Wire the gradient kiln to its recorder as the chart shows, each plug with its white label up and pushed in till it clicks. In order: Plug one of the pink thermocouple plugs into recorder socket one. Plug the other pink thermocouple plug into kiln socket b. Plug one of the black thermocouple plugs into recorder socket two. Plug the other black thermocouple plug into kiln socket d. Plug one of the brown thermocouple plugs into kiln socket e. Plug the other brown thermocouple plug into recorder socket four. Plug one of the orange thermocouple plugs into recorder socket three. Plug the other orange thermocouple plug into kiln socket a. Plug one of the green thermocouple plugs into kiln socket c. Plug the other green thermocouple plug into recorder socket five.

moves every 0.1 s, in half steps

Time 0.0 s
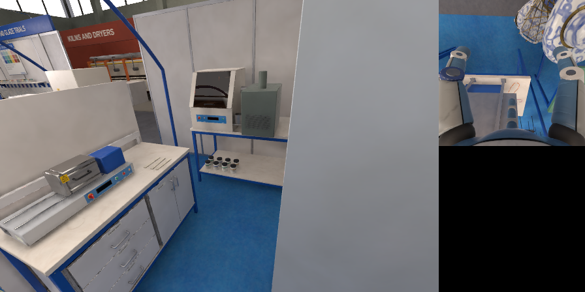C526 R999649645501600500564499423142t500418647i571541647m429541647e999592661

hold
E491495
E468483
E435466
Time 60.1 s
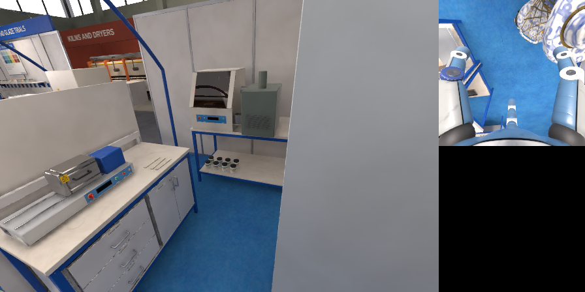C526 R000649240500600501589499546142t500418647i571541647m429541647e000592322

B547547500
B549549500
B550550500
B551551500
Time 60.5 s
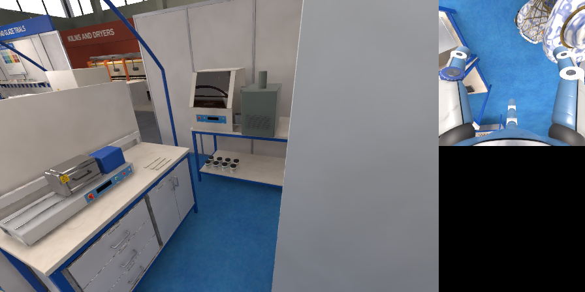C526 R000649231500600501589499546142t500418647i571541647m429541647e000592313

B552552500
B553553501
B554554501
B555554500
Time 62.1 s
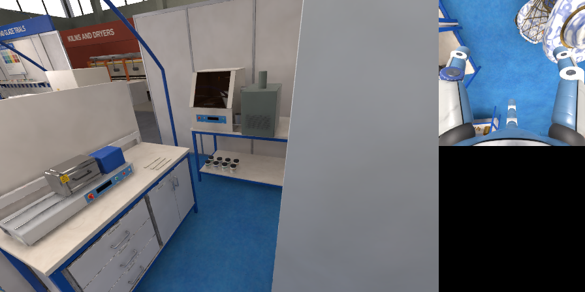C526 R107649192500600501589499546142t500418647i571541647m429541647e104592274

B552551500
B551550500
B549549500
B548548500
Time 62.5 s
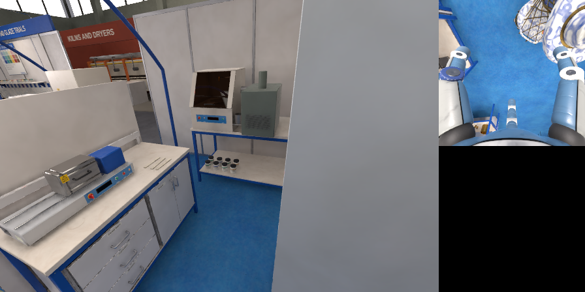C526 R136649183500600501589499546142t500418647i571541647m429541647e133592265

B546546500
B545545500
B543543500
B542542500
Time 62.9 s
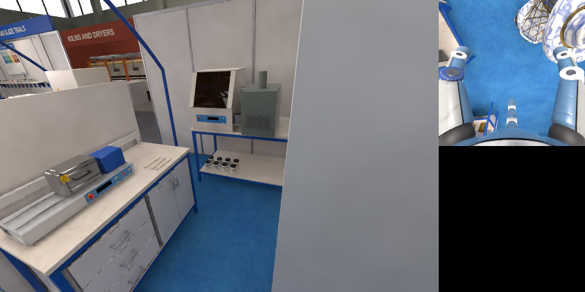C526 R161649175500600501589499546142t500418647i571541647m429541647e159592257

B540540501
B538538501
B536535500
B534534500
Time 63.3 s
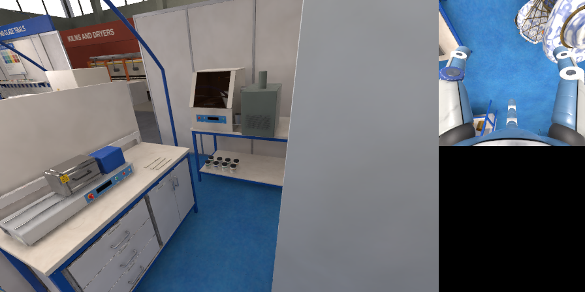C526 R182649168500600501589499547142t500418647i571541647m429541647e181592250

B532532500
B529530500
B528528500
B525525500
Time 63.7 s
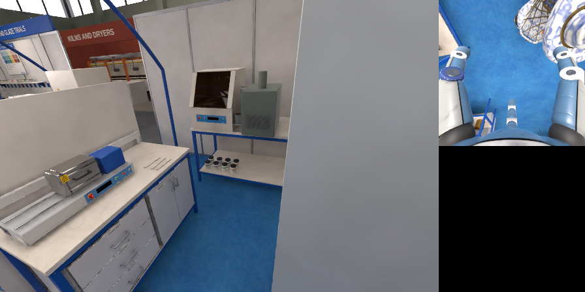C526 R198649164500600501588499547142t500418647i571541647m429541647e198592244

B523522500
B520520500
B518518500
B516516500
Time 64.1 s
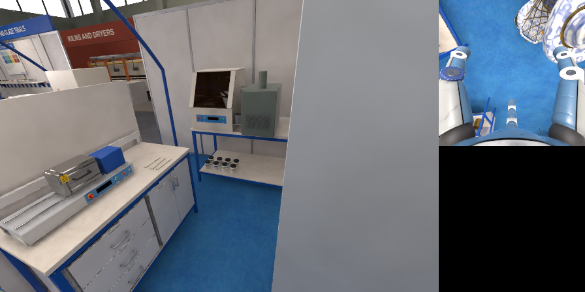C526 R211649160500600501588499547142t500418647i571541647m429541647e210592241

B513513500
B510510500
B508508500
B506506500
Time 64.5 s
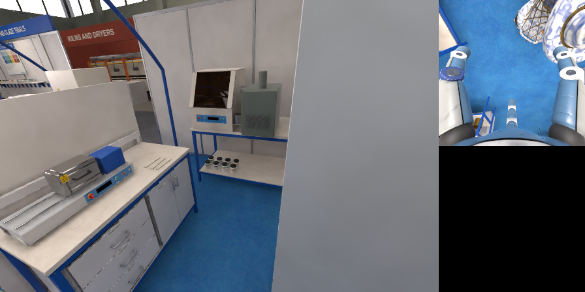C526 R216649158500600501588499547142t500418647i571541647m429541647e217592239

hold
B501502500
B503504500
B508508500
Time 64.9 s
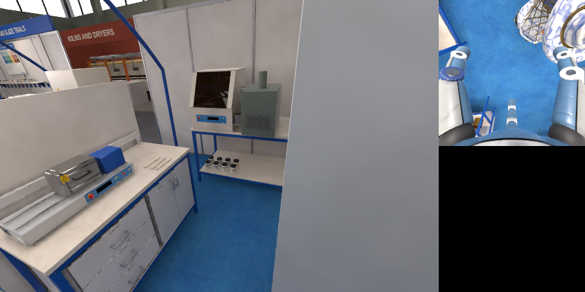C526 R217649158500600501588499547142t500418647i571541647m429541647e218592238

B512513500
B515518500
B519522501
B523526501
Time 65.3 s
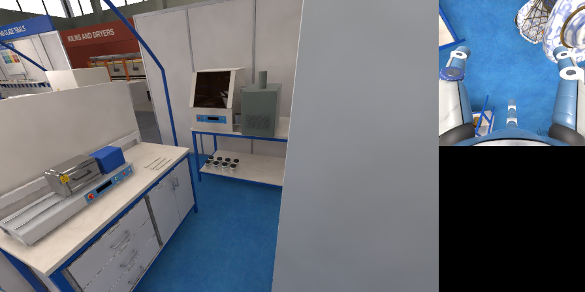C526 R229649155500600501588499547142t500418647i571541647m429541647e228592236

B526530500
B529534500
B533538501
B536542501
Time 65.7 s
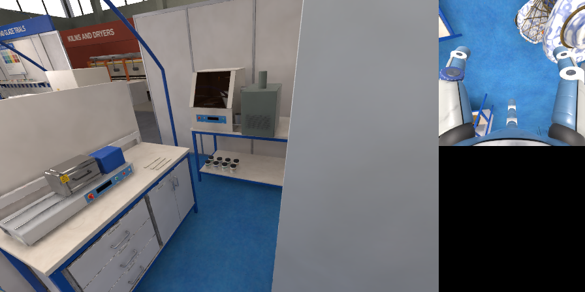C526 R248649151500600501588499547142t500418647i571541647m429541647e246592232

B538544500
B541547500
B543549501
B545552501
